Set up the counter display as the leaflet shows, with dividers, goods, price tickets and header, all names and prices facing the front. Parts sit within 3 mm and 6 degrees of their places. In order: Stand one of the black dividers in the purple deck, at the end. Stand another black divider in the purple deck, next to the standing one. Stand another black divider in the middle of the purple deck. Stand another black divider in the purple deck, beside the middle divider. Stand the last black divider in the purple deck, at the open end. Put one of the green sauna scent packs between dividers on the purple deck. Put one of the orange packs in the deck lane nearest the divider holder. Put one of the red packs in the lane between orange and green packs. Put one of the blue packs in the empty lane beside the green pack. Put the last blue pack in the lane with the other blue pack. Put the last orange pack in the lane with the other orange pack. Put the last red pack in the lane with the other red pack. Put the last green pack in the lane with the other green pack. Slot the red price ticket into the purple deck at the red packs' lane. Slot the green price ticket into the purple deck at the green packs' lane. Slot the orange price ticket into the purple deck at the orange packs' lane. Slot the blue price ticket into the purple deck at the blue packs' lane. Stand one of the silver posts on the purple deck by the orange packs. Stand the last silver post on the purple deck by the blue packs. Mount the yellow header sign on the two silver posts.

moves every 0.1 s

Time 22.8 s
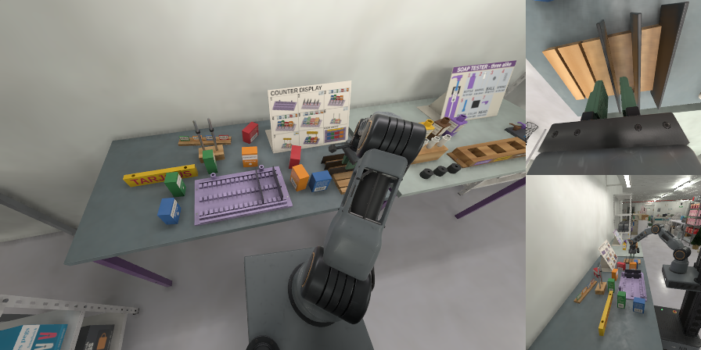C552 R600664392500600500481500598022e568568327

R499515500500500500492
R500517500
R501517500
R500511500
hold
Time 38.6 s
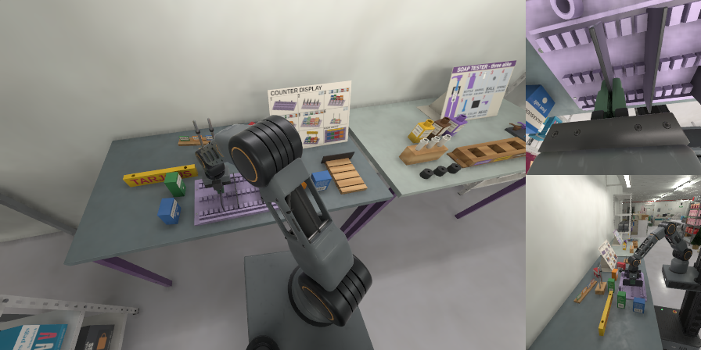C552 R461663360500600500598500521003e505558310

R499503500
R499504500501500500500
R500505500
R500505500
R500506500
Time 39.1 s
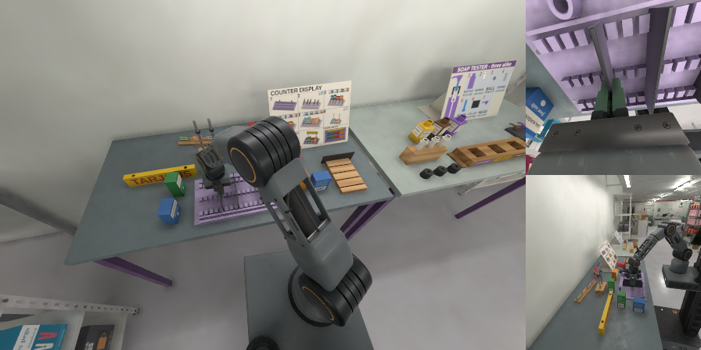C552 R461665360500600501598500521003e504559311

R500506500
R500506500
R500505500
R500506500
R500506500
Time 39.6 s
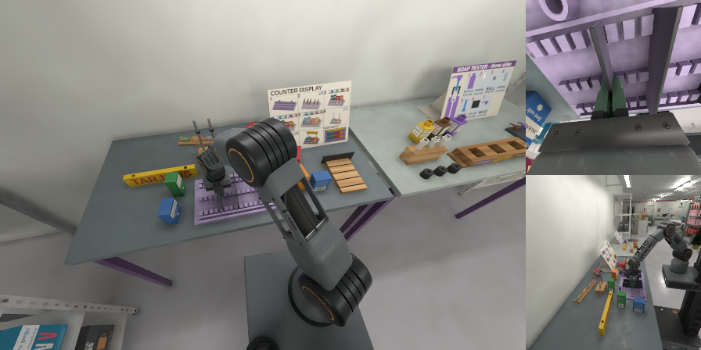C552 R461668360500600501598499521003e503561312

R500506500
R500504500
R500502500
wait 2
R500501500500500500510
R500501500500500500509
hold
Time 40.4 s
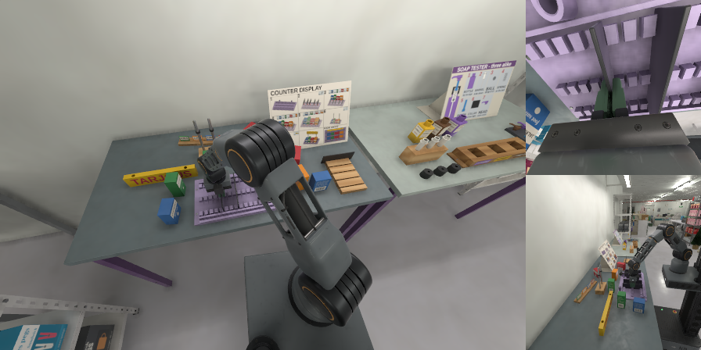C552 R461670360500600501598499521003e502561313

hold
hold
hold
R500497500
R500490500
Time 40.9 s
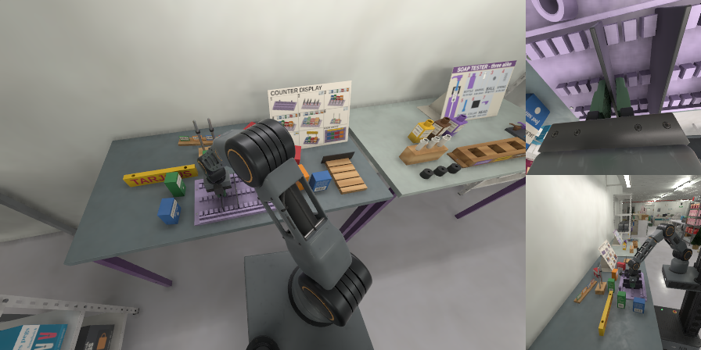C552 R461669360500600501598499521012e502561312

R500480500
R501465500
R503455501500499500510
R510453504500496500500
R522463508499493500500
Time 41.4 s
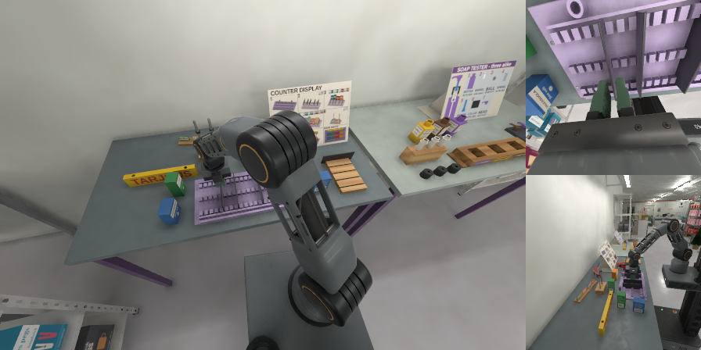C552 R464650361500600501597500525017e509553307

R537479514499488500500
R549493519500484500500
R555500522500482500500
R558503522500481500500
R559504522500480499500
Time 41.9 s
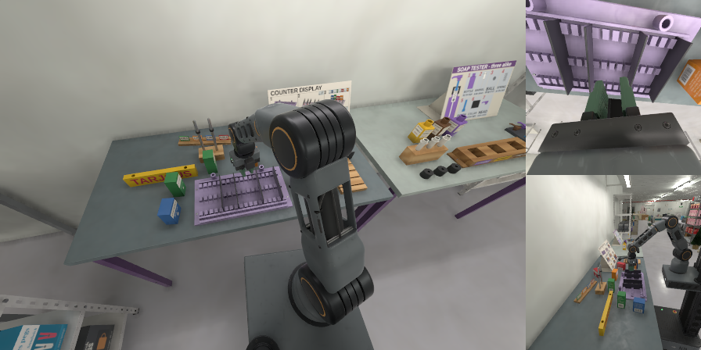C552 R491647371499600500585500553022e521549307

R558504522500480499500
R558504523500481500500
R559504523500480500500
R559504523501480499500
R559504523501480499500
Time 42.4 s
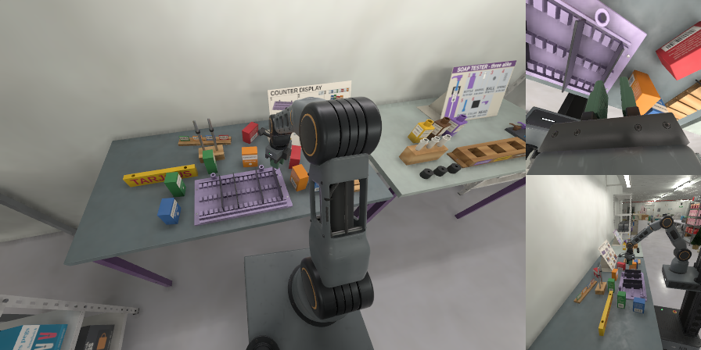C552 R519648382499600500563500577022e532549313

R558503524500481499500
R559503524500480500500
R559503524500480500500
R559504523500480499500
R558504523501480499500
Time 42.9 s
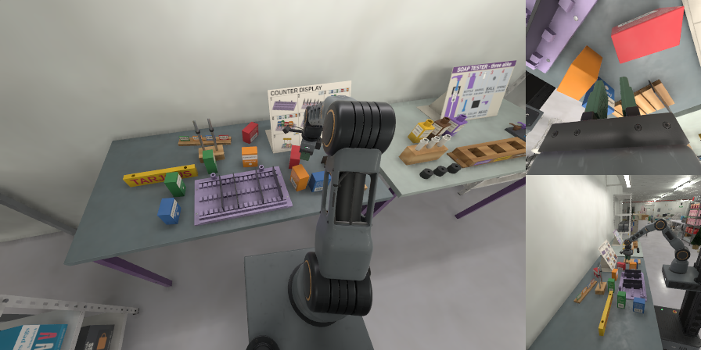C552 R550650394499600499532501595022e545555321

R558504524501480499500
R559503524500481499500
R559504524500481499500
R558504523501480500500
R554506522501481500500
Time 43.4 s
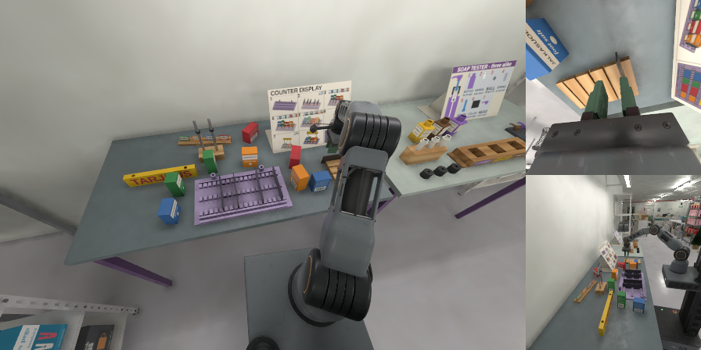C552 R581652406500600500497500600022e559568331

R546511518500485499500
R533517514500489499500
R517520508
R506519503501498500500
R501512501
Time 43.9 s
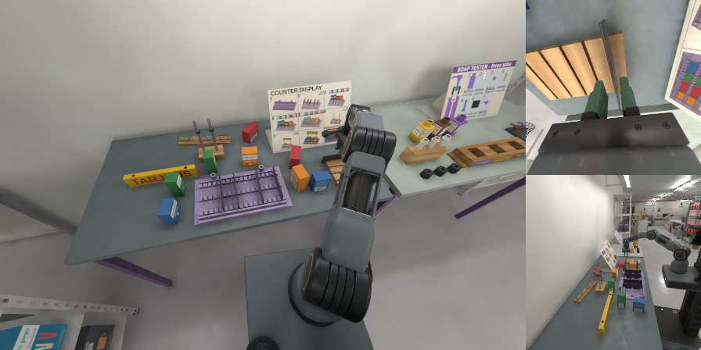C552 R596661411500600500480500598022e566581337

hold
R499501500
hold
hold
hold
R500505500
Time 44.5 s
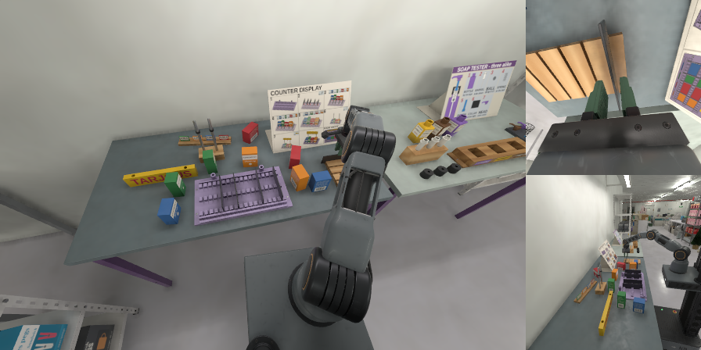C552 R596662411500600500480500598022e566582337

R500510500
R500514500
R500515501500500500492
R500517500
R500517500
